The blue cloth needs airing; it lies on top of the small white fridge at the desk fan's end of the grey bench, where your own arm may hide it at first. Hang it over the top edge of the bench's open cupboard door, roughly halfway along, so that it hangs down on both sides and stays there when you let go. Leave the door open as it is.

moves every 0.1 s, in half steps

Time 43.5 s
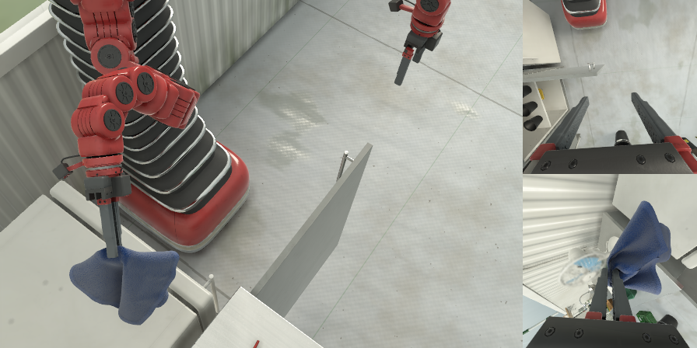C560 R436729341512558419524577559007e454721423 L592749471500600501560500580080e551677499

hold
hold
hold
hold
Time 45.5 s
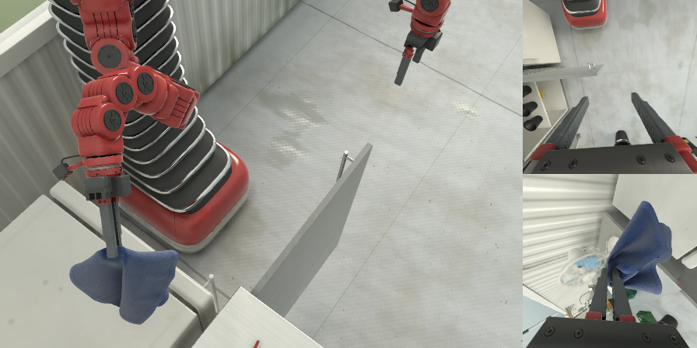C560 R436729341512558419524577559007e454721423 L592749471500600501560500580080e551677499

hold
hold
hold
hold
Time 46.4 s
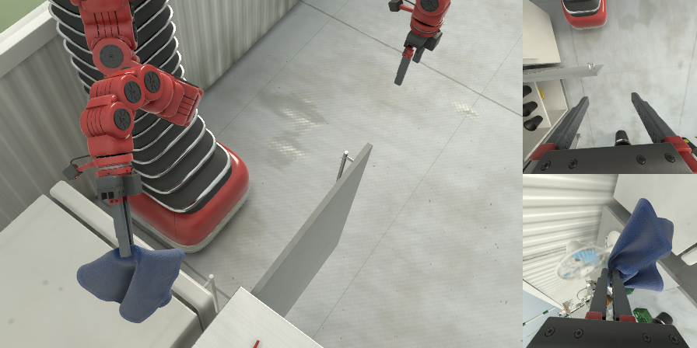C560 R444729341516557420519578559007e457721425 L592749471500600501560500580080e551677499

R638494517496468509500
R642494520494466510500e545510526
R643494522496466509500
R643494522494466510500
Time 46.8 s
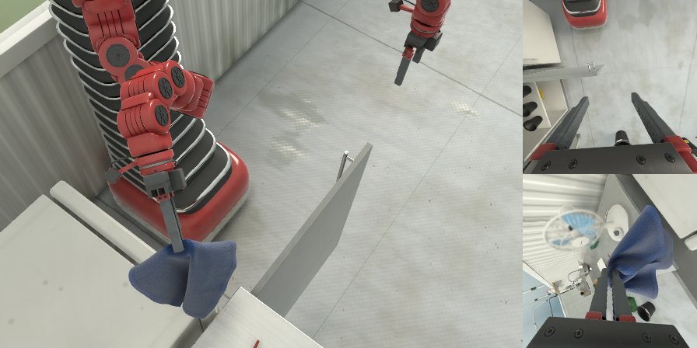C560 R468728344528556422503580559007e465722430 L592750471499600501560500580080e551677499

R641496527496466509500e535510515
R638498531494466510500e533512512
R637500541496466509500
R636502548495466507500
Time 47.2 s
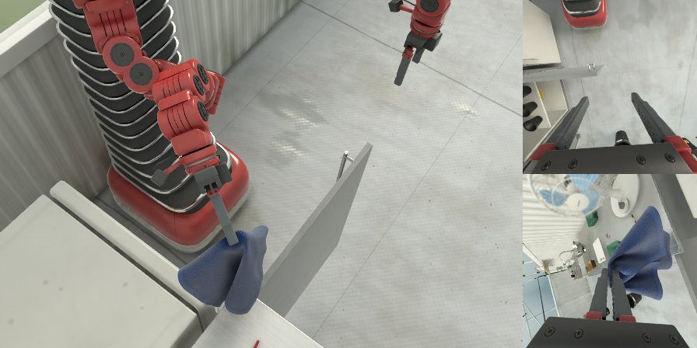C560 R493729348539557428486581556007e472723433 L592750471499600501560500580080e551677499

R632504557495466507500
R627506564494466506500e533516532
R622512571495468507500 Le501522493
R618514578496470505500
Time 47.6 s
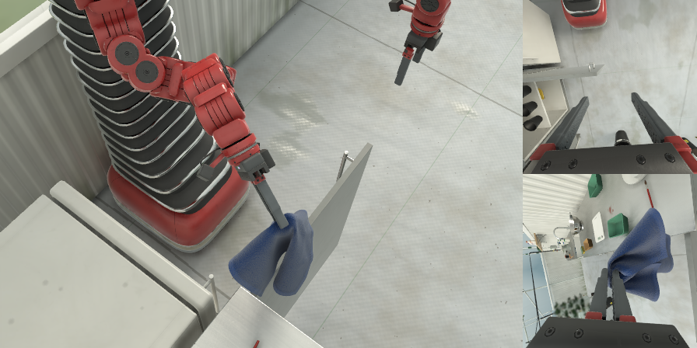C560 R515730358550557434473582550007e478725439 L592749471500600500560500580080e551677499

R615516584496470505500
R609520590496472505500
R604524594496472505500e534526548
R601532593496472505500e529530546
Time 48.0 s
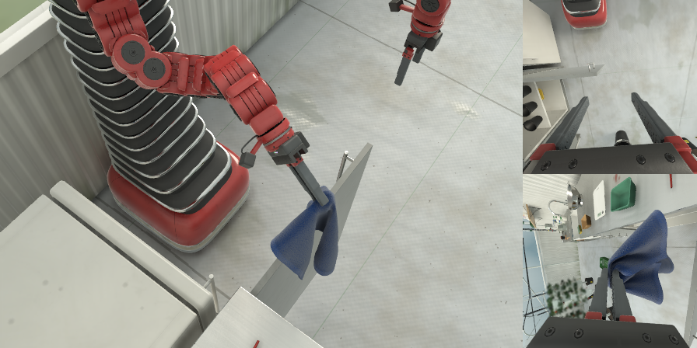C560 R535734373559557442463582543007e484727448 L592749471499600501560500580080e550677498

R595548590496474505500e521534548
R582564583496476505500e513540550 Le505520497
R554588569497482504500
R522602550498488501500
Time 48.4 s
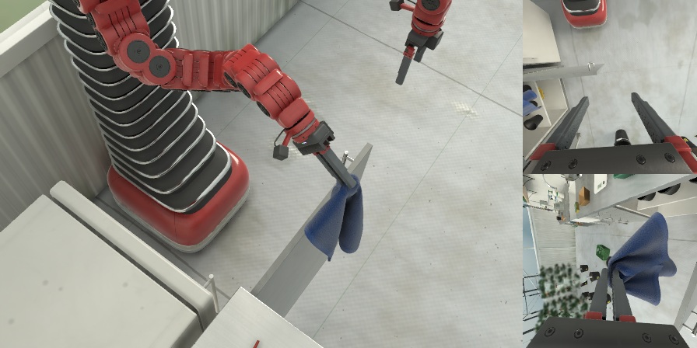C560 R550744387565557450455582535007e487734458 L592749471500600500560500580080e550677498

R485612540
R458608540
R436596550501500502500
R424582554500500504500
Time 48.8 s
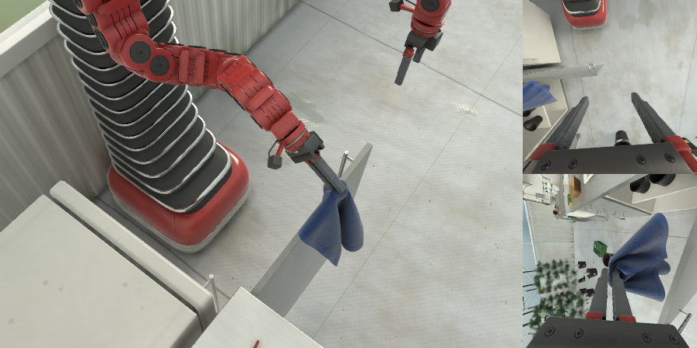C560 R546763395566557451454582534007e482747468 L592749471499600501560500580080e550677498

R425580555501500506500e459546572
R430584551503500505500e457544564
R442590540503500505500e459544551 Le504520495
R451598535504500507500e459550538
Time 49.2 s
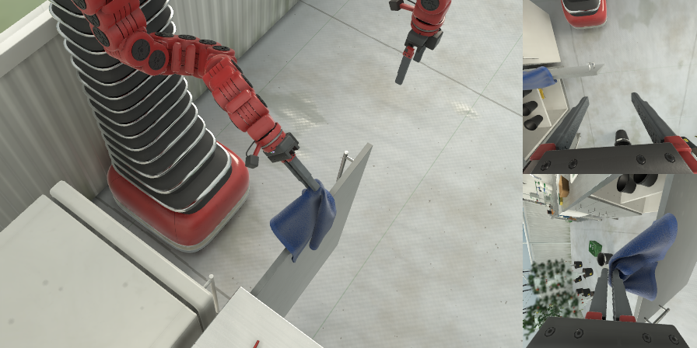C560 R534778403565559452453581535007e474755480 L592748471500600500560500580080e550677499

R459598529505500509500e458562522
R459596526e455564517
R457590530504500507500
R452584534505500509500
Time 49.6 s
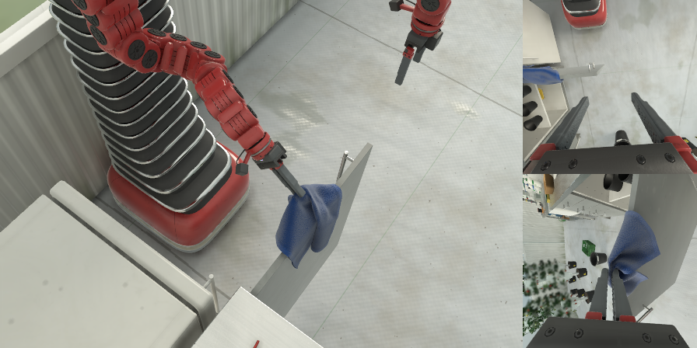C560 R527795408563562453450578537007e466766485 L592749471500600501560500580080e550677498

R452580537506500508500
R458582531506500506500
R472584519
R489586508502500504500e484534504
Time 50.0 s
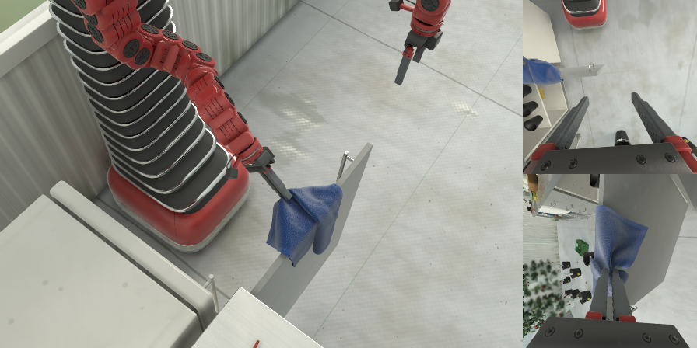C560 R520810413561566455447576539007e459772490 L592749471500600500560500580080e550677498

R505584497
R514576488
R518564486501500502500
R517546484
